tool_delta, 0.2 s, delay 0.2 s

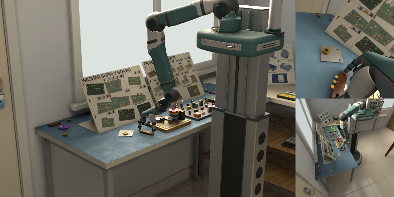R -12 830 2055, -14 98 -16, -75 0 66, 48, tips 15 4 124, 15 90 126, 6 44 74. Base. Camera 1625, 0 31 95, 100 1 0

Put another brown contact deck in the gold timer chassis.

R500500500500500500494t500505500i500496500m500500500 B500500500
